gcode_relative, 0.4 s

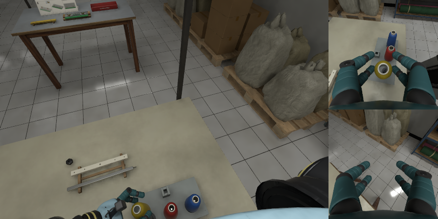R 180 -612 394, 46 -59 -66, -79 -61 0, 55, tips 19 -36 131, 19 36 131, -19 36 131, -19 -36 131. L 216 13 226, 9 -74 -66, -99 -12 0, 36, tips 19 26 131, 19 -26 131, -19 -27 132, -19 27 131. Base. Camera 121 -27 783, 59 -22 -78, -35 -94 0

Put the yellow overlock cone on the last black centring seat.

T1 G91 G1 X0.0 Y0.0 Z0.0 A0.0 B0.0 C0.0 S55.8
T2 G91 G1 X-5.5 Y-3.7 Z-0.2 A0.2 B-0.4 C-0.8 S36.3
T2 M100 (ring) 0.0 -0.9 -0.5
